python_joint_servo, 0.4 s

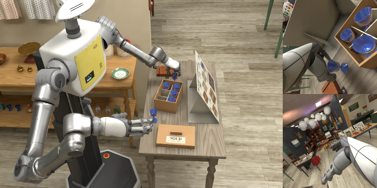R joints 15 57 22 115 -89 62 -127, 530 -291 1410, 22 88 -43, 98 -17 14, 104, tips 9 -10 133, 25 112 135, 7 113 135, -11 113 131. L joints -35 46 0 109 7 -41 26, 314 624 890, -5 34 -94, -99 -14 0, 34, tips 13 -15 134, 17 -83 135, 7 -47 80, -11 -43 71. Torso joints 918. Base. Camera 948 -977 2238, -37 65 -66, 89 45 -6
right.servo_j([0.261, 1.000, 0.387, 2.013, -1.550, 1.088, -2.221])
right.gripper.move(0.104)
right.move_thumb(0.009, -0.010, 0.133)
right.move_index(0.025, 0.112, 0.135)
right.move_middle(0.007, 0.113, 0.135)
right.move_ring(-0.011, 0.113, 0.131)
left.servo_j([-0.603, 0.800, 0.007, 1.904, 0.123, -0.719, 0.447])
left.gripper.move(0.034)
left.move_thumb(0.013, -0.015, 0.134)
left.move_index(0.017, -0.083, 0.135)
left.move_middle(0.007, -0.047, 0.080)
left.move_ring(-0.011, -0.043, 0.071)
torso.move(0.918)
base.move(0.000, 0.000, 0.000)

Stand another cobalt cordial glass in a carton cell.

left.servo_j([-0.595, 0.792, 0.002, 1.890, 0.117, -0.711, 0.444])
left.gripper.move(0.027)
left.move_thumb(0.014, -0.018, 0.134)
left.move_index(0.017, -0.077, 0.135)
